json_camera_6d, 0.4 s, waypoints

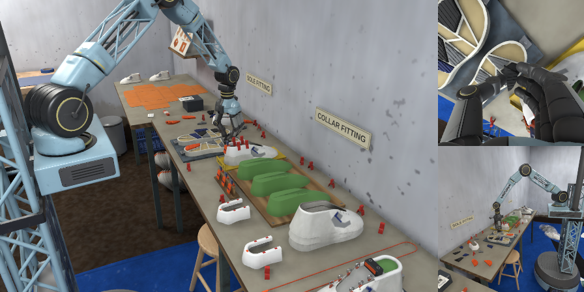R 43 -59 1561, 3 89 45, 88 18 -43, 20, tips 0 -22 175, 30 19 178, 0 22 178, -30 19 177. Base. Camera 717, -3 -90 -44
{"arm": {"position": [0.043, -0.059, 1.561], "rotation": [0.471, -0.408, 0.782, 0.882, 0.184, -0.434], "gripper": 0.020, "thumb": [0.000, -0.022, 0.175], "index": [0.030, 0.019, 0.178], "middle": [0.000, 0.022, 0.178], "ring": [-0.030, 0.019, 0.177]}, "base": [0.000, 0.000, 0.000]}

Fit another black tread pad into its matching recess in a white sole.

{"arm": {"position": [-0.061, -0.037, 1.530], "rotation": [0.776, -0.294, 0.559, 0.631, 0.326, -0.704], "gripper": 0.005, "thumb": [0.000, -0.018, 0.174], "index": [0.030, 0.018, 0.177], "middle": [0.000, 0.016, 0.176], "ring": [-0.030, 0.018, 0.177]}, "base": [0.000, 0.000, 0.000]}
